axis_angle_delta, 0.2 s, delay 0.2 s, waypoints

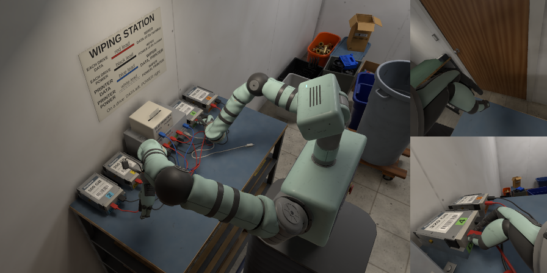R 636 -248 44, 85 0 -52, -2 -100 -3, 3, tips 16 27 104, 13 49 105, 5 38 53. L 458 347 192, 22 27 -94, 76 -65 -1, 8, tips 13 -25 105, 13 -54 105, 5 -36 63. Base. Camera -30 714 1132, 38 -59 -71, -84 -54 0

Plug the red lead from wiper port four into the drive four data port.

right position: 0.0 -0.1 -0.1; rotation: 0.44 0.61 -0.66 0.2; gripper: 0.6; thumb: 0.0 -0.1 0.0; index: 0.0 0.1 0.0; middle: 0.0 0.0 0.0
left position: 0.0 0.0 0.0; gripper: 0.8; thumb: 0.0 0.0 0.0; index: 0.0 0.0 0.0; middle: 0.0 0.0 -0.1
base: 0.0 0.0 0.0
